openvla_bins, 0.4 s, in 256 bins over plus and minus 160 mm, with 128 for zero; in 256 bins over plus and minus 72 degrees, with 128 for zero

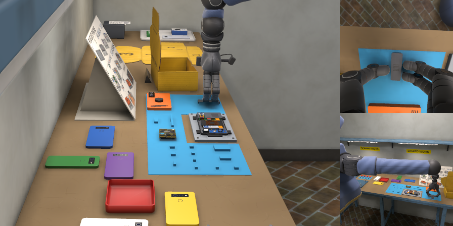R 137 -48 1991, -3 94 33, 3 33 -94, 28, tips 0 -27 159, 15 24 160, -15 24 160. Base. Camera 622, 3 -94 -33

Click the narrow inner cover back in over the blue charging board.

128 132 129 128 128 128 43 128 128 128 128 128 128 128 128 128 128 128 128
